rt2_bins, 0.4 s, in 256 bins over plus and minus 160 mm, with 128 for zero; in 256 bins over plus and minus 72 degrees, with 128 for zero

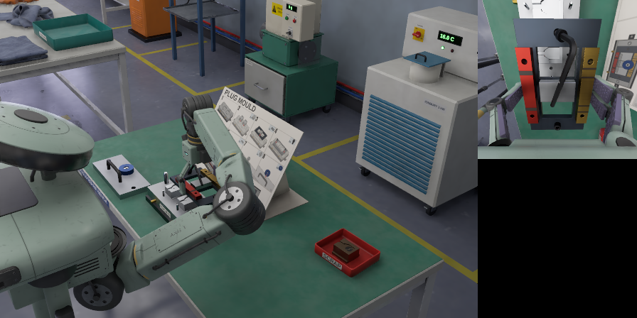R 602 190 139, 0 -1 -100, 100 -1 0, 106. Base. Camera -31 -950 984, 48 72 -50, 83 -56 0

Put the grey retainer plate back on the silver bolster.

0 118 184 125 128 128 128 62 128 128 128
